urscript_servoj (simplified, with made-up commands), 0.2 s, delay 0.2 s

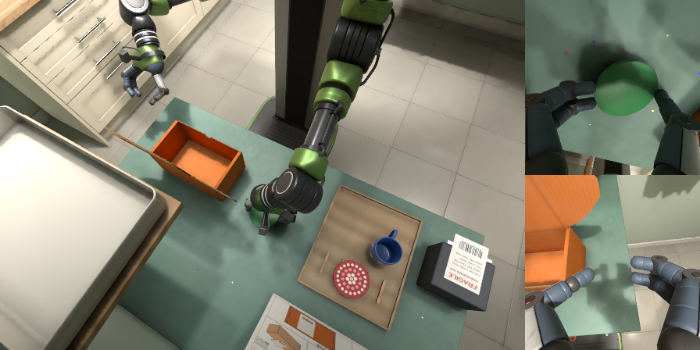R joints 21 -16 116 53 -78 52, 501 -255 151, 71 -2 -70, -3 -100 0, 45, tips 0 -32 129, 12 31 131, -12 30 130. L joints 5 20 64 37 -81 92, 593 210 20, -1 5 -100, 22 -97 -5, 81, tips 0 70 145, 12 -28 130, -12 -28 130. Torso joints 718. Base. Camera 765 316 753, -33 -23 -91, -48 88 -5
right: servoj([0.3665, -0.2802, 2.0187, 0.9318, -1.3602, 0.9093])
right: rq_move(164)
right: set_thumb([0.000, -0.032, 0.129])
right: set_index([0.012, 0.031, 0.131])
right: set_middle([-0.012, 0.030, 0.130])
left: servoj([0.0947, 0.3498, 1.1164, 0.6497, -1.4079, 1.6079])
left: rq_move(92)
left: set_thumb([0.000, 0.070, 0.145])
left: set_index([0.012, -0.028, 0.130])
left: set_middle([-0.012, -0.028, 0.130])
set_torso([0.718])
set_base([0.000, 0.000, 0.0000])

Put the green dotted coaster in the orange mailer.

right: rq_move(163)
right: set_middle([-0.012, 0.031, 0.130])
left: servoj([0.2038, 0.3639, 1.0944, 0.6442, -1.5185, 1.4511])
left: rq_move(122)
left: set_thumb([0.000, 0.065, 0.147])
left: set_index([0.012, -0.027, 0.130])
left: set_middle([-0.012, -0.027, 0.130])
set_base([0.000, 0.000, -0.0003])
